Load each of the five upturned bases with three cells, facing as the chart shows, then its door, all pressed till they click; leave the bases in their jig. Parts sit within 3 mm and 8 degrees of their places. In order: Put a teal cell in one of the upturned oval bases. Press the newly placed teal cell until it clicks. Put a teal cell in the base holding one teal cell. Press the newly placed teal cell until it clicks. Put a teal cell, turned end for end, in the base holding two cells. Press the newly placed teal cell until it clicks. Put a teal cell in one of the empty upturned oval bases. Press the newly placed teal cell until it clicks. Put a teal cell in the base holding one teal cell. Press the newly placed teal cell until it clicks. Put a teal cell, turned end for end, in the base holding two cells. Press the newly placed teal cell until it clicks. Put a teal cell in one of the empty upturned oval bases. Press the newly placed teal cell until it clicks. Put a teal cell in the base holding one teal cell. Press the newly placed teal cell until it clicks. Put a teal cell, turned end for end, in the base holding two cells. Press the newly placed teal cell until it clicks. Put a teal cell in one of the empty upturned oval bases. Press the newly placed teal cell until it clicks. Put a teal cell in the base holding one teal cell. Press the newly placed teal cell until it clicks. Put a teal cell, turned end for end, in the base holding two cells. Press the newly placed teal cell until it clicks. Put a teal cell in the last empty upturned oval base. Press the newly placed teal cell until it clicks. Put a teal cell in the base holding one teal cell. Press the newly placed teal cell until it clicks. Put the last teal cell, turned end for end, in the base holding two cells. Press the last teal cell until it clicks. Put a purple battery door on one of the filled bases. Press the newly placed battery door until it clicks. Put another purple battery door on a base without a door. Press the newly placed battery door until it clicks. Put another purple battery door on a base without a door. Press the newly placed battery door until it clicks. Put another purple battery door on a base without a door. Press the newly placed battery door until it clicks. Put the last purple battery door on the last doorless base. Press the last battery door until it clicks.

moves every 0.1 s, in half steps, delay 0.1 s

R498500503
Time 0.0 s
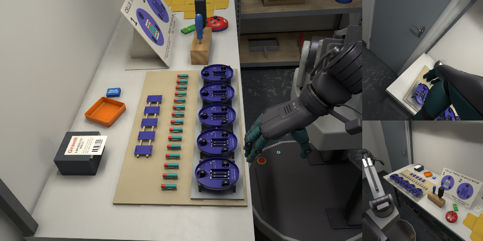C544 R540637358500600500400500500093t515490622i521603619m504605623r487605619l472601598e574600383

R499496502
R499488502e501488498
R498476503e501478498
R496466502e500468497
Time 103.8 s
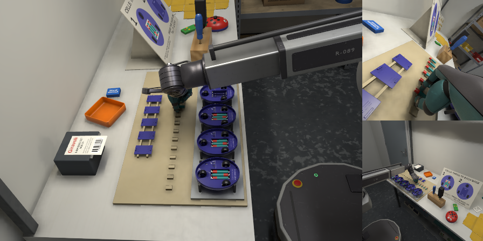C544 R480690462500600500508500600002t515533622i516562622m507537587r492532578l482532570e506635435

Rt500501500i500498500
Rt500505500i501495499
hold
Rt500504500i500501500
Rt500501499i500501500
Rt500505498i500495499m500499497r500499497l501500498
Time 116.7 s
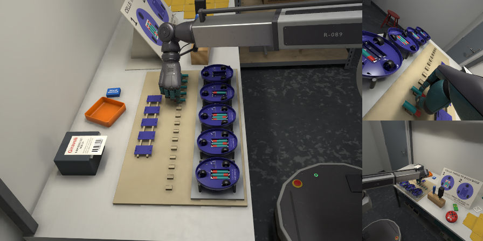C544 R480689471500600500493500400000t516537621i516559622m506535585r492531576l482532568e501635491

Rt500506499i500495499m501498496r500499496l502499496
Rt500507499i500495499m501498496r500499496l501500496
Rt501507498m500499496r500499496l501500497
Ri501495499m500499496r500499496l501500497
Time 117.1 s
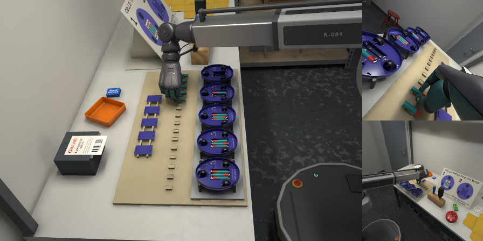C544 R480689471500600500493500400000t515537622i516558621m507533580r492529572l483531563e501635491

Rm500499496r500499496
hold
Rm500500497r500500497
R499492502
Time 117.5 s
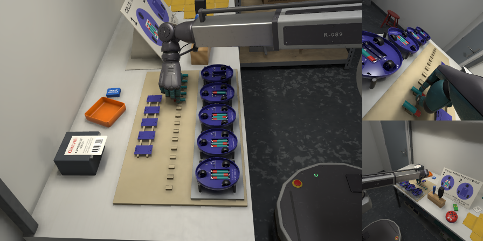C544 R480689471500600500493500400000t515537622i517558622m507532576r492529569l483531560e501635491

R502482501
R511464499
R524450498
R551446497
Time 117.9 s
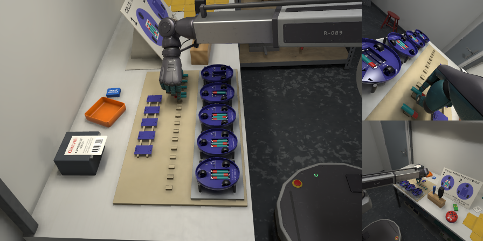C544 R484681471500600500493500400000t515537622i517558622m507533575r492529568l483531560e504629491

R577452492
R594462490
R599476491
R593490491
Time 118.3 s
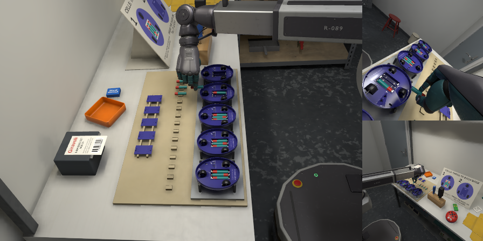C544 R504673469499600500492500400000t515537622i517558622m507533575r492529568l483531560e524621488

R580502492500500497500
R558514494
R535520497
R514514501
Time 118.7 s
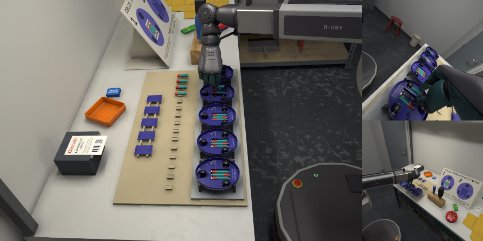C544 R515676468500600500492500400000t515537622i517558622m507533575r492529568l483531560e537623485

R502506501
hold
hold
R500500500
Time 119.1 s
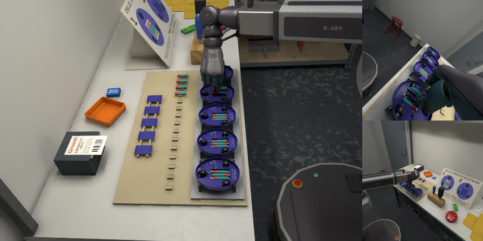C544 R516676468500600500493500400000t515537622i517558622m507533575r492529568l483531560e537623485

hold
hold
hold
R496508502492504501500
R494516501482510501500
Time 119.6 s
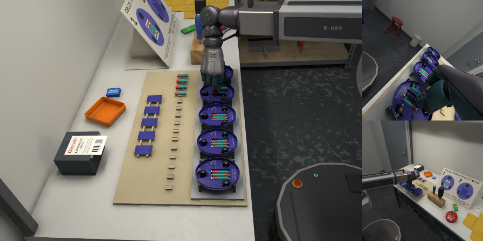C544 R516677467500600498491498400000t515537622i517558622m507533575r492529568l483531560e537625486

R494522501480510502500
R497526500485508503500
R499522502492504501500
R500514500
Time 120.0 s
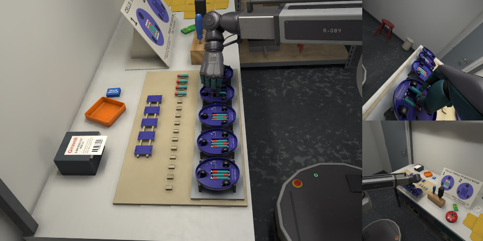C544 R515682467498599486486486402000t515537622i517558622m507533575r492529568l483531560e539632491

R497506500t502508498m500500499
Rt501506498i500497499
R498500499503500500500t500502500i500499500m500501500r500500499
R498498499507500501500t500499500i500501500m500500501r500500501
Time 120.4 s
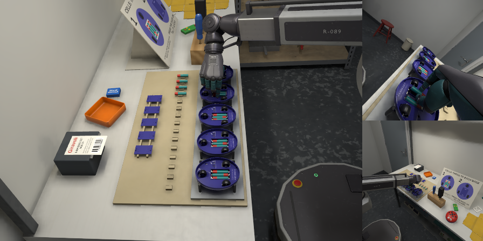C544 R515683467498599488486488402000t515537622i516559622m507533574r492529568l483531560e538632490

R498496499511500499500r499500500
R498496499515500497500t500499499i500501500r500500499
R498496499515500497500t500499499i500501500r500500499
R500494500514498498500t500497500i500503501
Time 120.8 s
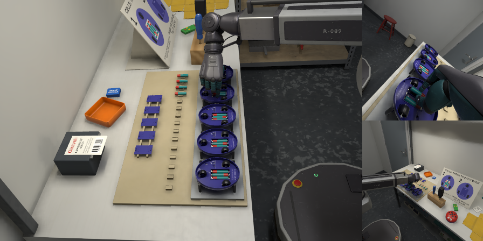C544 R515682467500600497486497401000t515536621i516560622m507533575r492529569l484531560e538629486

R501490506514490498500t500493500i499506501m500501505r500501503l500500504
R502486514516480500500t500492501i499507501m500502508r500500504l500499505
R502490520516476500500m500503508r499500505l499501507
R504496521514478498500t500497500m500502506r499501503
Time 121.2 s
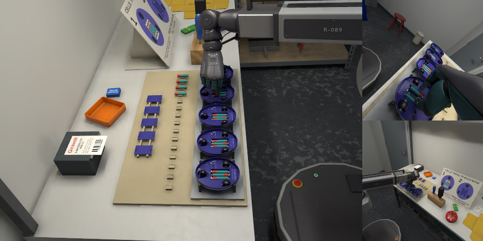C544 R516679471500600510500510400009t515528622i515567623m507535583r492529574l483531566e536624484

R502500514508486499500r499501502l499502504
R499504504m500501502r500501502
R497510500r500501502l500501502
R498516499m499501501l500501502
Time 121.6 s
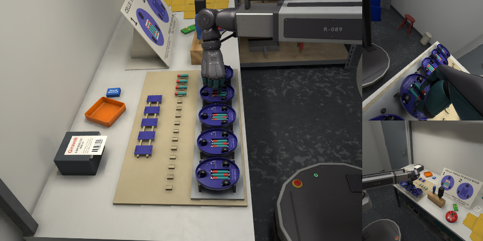C544 R516680472499599512504512401010t515527622i515568623m507536586r491531577l482532569e534624484

R498520499
R499520502
R499516502
Ri499502500
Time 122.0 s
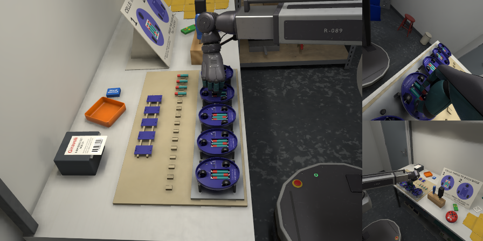C544 R516682471499599511504511401009t515527622i515566623m506536586r491531578l482533570e534626484

R498502503i499503500
R498488503t500499500i499504500
R499480502t500498500i500505500
R500480500i500503500
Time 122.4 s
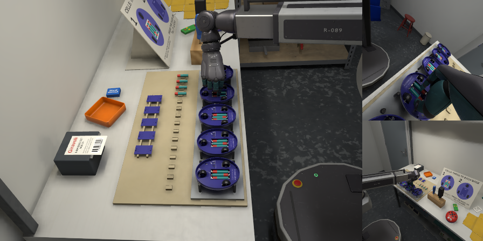C544 R516680472500599512504512401013t515526622i515570623m506537587r491531578l482533570e534624484

R499488502i500501500
Ri500499500
hold
hold
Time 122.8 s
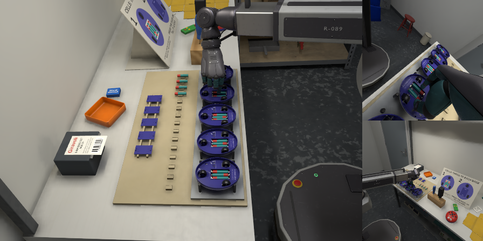C544 R516679472499599512504512401013t515525622i515570623m506537587r491531578l482533570e535623484

R485484503498502499500t500501500i500497500l501500501
R468472508496504499500i500496500
R441478517494504501500t501506499i501491499m501499498r500500497l501499499
R415490528493506499500t500502500i500499500m501500500r500500499l500500501
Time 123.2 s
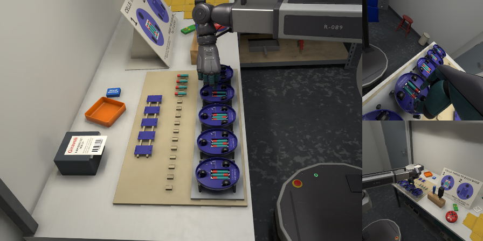C544 R509674474500600510502510400009t515527622i515565623m506536586r491531578l482532570e528620487

R400504531493508499500m500500501
R397518531492508501500r500500501
R405526527492508501500
R420530524493508502500
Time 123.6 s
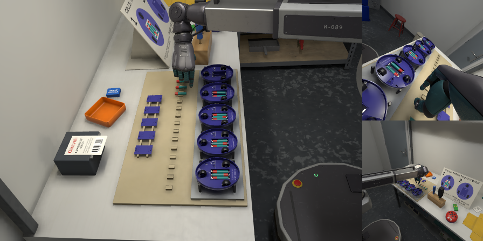C544 R486678481501600503495503400008t515528622i515566623m506536587r491531578l482532570e508624497

R444532517496506502500
R467532510496504502500
R486520505
R496506502
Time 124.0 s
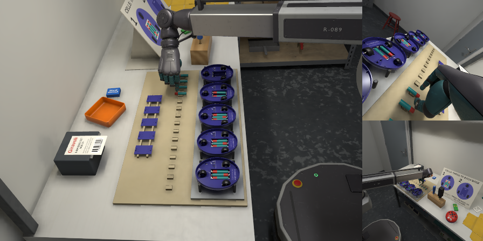C544 R479683483500600500493500400008t515528622i515566623m506536587r491531579l482532570e500630501

hold
hold
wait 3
R508506493t500501500i500498500
R516512490t500506499i501493499m500499498r500499497l501500498
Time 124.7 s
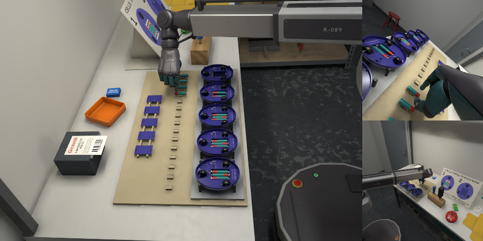C544 R479683482500600500493500400008t515528622i515566623m506536587r491531579l482532570e501630500

R513518490t500501500i500499500m500500499r500500499l501500500
R506524495t500503500i500497500
R501522498t500506499i501494499m500499497r500499497l501500498
R500516500t500501501i500499500m500500501r499500500l500500501
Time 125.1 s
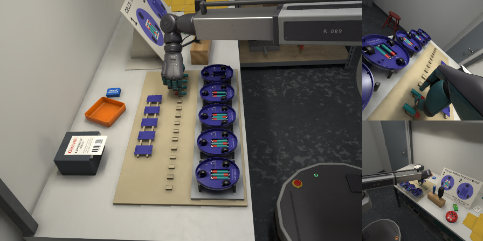C544 R482688481500600500493500400003t515531621i516562622m506536586r491531578l482532570e503634499

R500510500t500500501i500502500r500500501
hold
hold
Rt500504500i501496499
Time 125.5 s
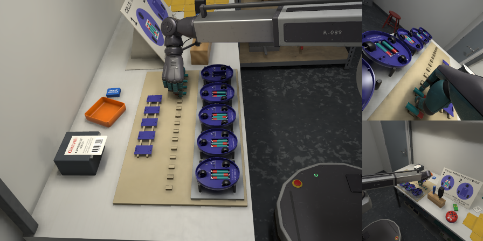C544 R482690481500600500493500400001t515533622i516562622m506536587r491531579l482532570e503635499

Rt500506500
Rt500506500
Rt500501499i499507501
Rt500506497i499502500m500499498r500500497l501500499
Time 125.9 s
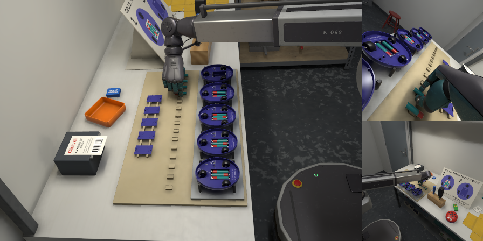C544 R482689481500600500493500400000t515536623i517561622m506536587r492531579l482532570e503635499

Rt501507497i499500500m500498496r500499496l501499497
Ri500497500m500498496r500499496l502499496
Rm501498496r500499496l502499496
R498500499m501498496r500499496l502499496
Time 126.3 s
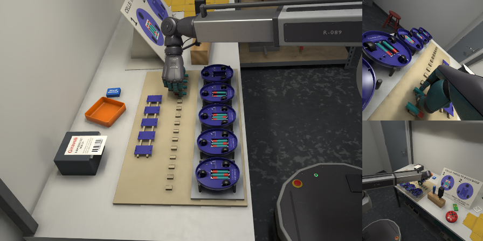C544 R482689481500600500493500400000t515538621i516561622m506534582r492530574l483530565e503635499

Rt500508498i500496499m500498496r500499496l501500497
Rm500499496r500499496l501500498
R498496499m500499496r500499496l500500498
R498488499m500499496r500499496
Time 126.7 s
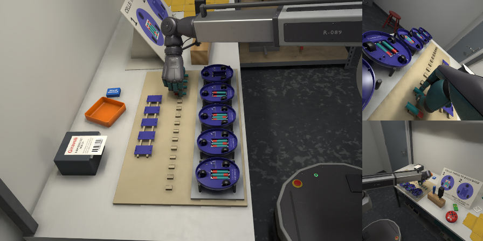C544 R482689481500600500493500400000t515539622i516561622m506533579r492529571l483530562e503635499

R495480494500514500500i501496499m500499496l500501499
R488474483500538500500r500500497l500501499
R487472472500560500500i501495499m500500497
R492472468500578500500m500500497
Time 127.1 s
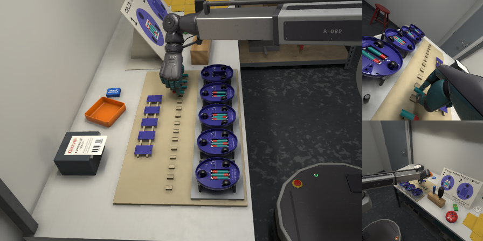C544 R480684477501600500467500406000t515540621i516561622m506533576r492529568l483531560e508630495

R499474472502588501500
R506476479502594501500r500501498
R514478488500596503500
R520482498500594503500
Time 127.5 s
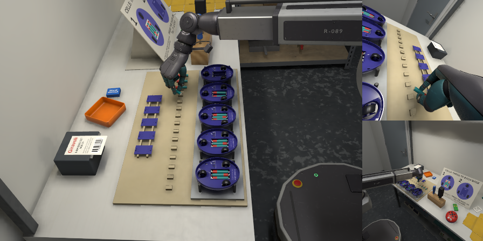C544 R482678472501600500410501456000t515540621i516562622m506533574r492529567l483531560e526625481

R525484504502594501500
R531486509502594501500
R539486512503594502500
R546488516504594501500
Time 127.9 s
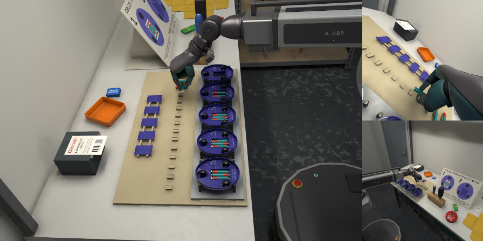C544 R488675474501600499401501517000t515540621i516562622m506533574r492530567l483531560e540622466

R552492515503594500500
R557494512503594500500
R562496508503596500500t502505498
R569498503503596500500
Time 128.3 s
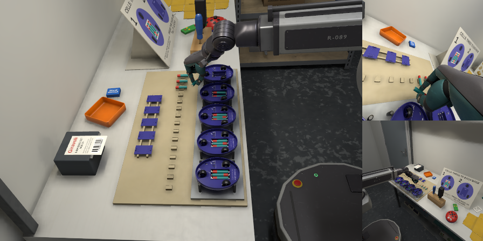C544 R503674476500600499444501583000t515540621i516562622m506533574r492530567l483531560e546621453

R568502497504590498500
R563506491502584497500
R551508487502570497500
R537510486502552497500
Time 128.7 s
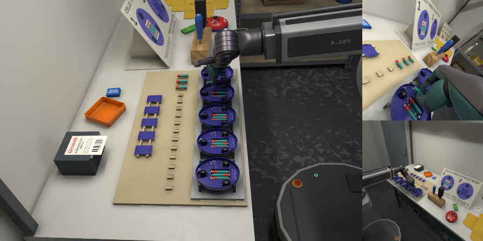C544 R515675473499600500493500600000t516540621i516562622m506533574r492530567l483531560e546622444

R523508490500532497500
R510504497500514497500
R502502501
hold
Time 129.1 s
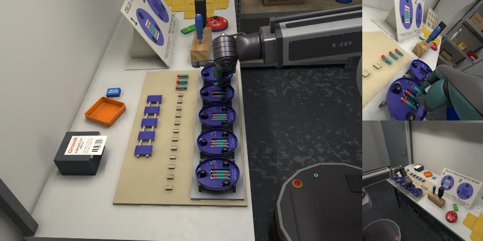C544 R518676472500600500508500600000t516540621i516562622m506533574r492530567l483531560e545623443

hold
hold
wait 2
R495508494494500501500
R493518487490500500500
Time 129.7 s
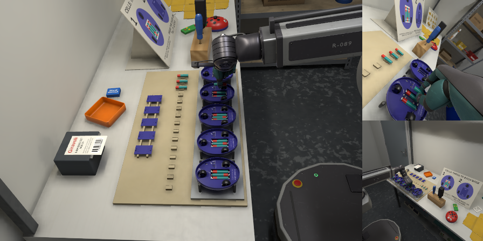C544 R518677471500600499507501600000t516540621i516562622m506533574r492530567l483531560e544623443

R493522489490500500500
R495524494492500501500
R498520499
R499514502
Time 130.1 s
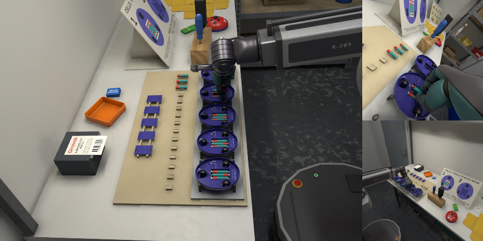C544 R517682469500600493508507599000t516540621i516562622m506533574r492530567l483531560e543626443

R499508502
Rt500504499i500496499
Rt500501500i500499500r500500499
R499498502t500499500i500501500r500500501
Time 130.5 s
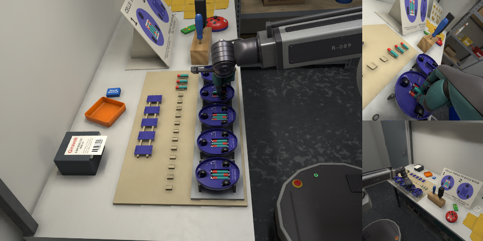C544 R517682469500600493507507599000t516540622i516562622m506533574r492530567l483531560e543627443

Rr499500500
R497498500t500499500i500501500r500500499
R497496500i500501500r500500499
R497494500500502500500t500497500i500503500
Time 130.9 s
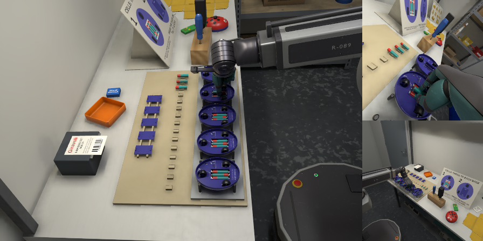C544 R517682469500600493508507599000t516539622i516563622m506533574r492530567l483531560e543626443

R498492496497516500500t500491500i500507500m500500505r500500503l500500504
R496488489494530501500t500490500m500502508r499501507l500500506
R495490484492534501500t500492500i499504500m500502506r499501507l500501505
R494496482493530502500m500503505r499501506l500501504
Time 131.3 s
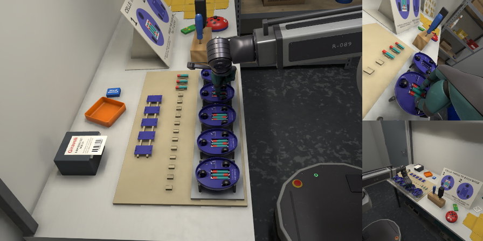C544 R516680466497599490525511596008t515529622i516569622m506534581r492530574l482531565e539624443

R495500491497518500500i499500500m500501503l500502504
R498504499i500498500m500501503r500501502l500501505
R500512503498500499500m500501503r500501501l500501502
R499518502l500500502
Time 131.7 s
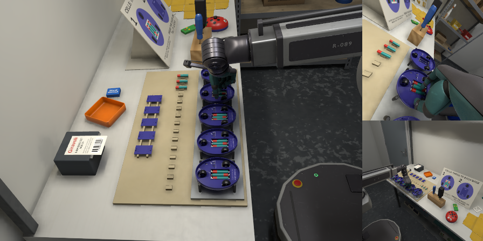C544 R516681465496599489533512594010t515528622i515568622m507536584r491531578l482532569e537624443

R499520502m500501502
R499520502
R497516500
hold
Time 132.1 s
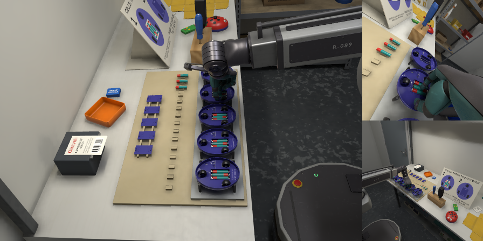C544 R516683466496599489533511594009t515528622i516567622m507537586r491532578l482532570e537626443

R497502498
R497488498t500501500i500505501
R498480499t500504499i500499500m500499498r500499497l501500499
R502480501t500505499i500497500m500498496r500499496l501499496
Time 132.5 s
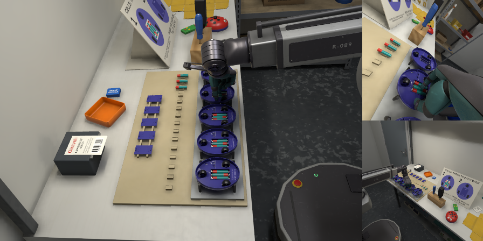C544 R516680465496599489533512594010t515529621i515570623m507537586r491532578l482532570e537624442

R500488503t500497500i499500500m500500501r500499500l500500501
Ri500502500r500500502
R497500500i500502500
hold
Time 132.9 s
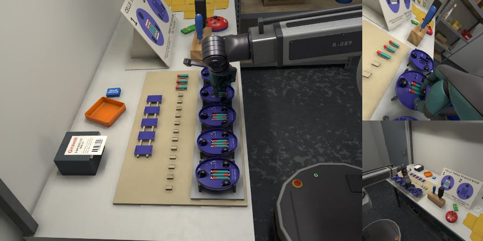C544 R516679465496599488533512594012t515526621i515569623m507536587r491531578l482532570e537623443

hold
Rr500500499
R494494508500498500500t500502500
R485480519503494500500i500498500
R470474538504492498500
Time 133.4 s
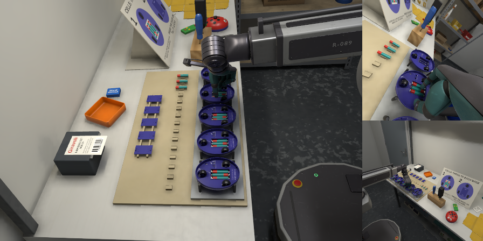C544 R514677467496599489531511594011t515527621i515569623m507537587r491531578l482532570e536621444

R453482560504488498500i500498500
R441492576506486499500t500502500m500500499r500500499
R438502583508486499500t500506499i500496500m500498496r500499496l501500497
R435510586508486499500t500500501i500499500m499500500r500500499l500500501
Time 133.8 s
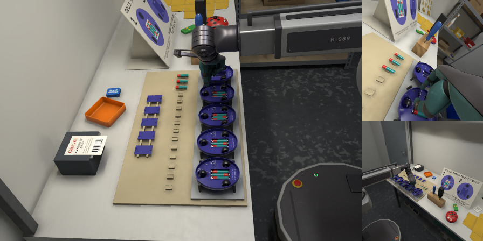C544 R503674482499600493522507597006t516530621i515567623m507536585r491531577l482532569e526620455

R435516586507488501500t500501500i500498500m500500501l500500501
R439520582507488501500t500497501i500501500m500501502r500500501l500501502
R445526571507488501500i500501500
R457530558507488501500
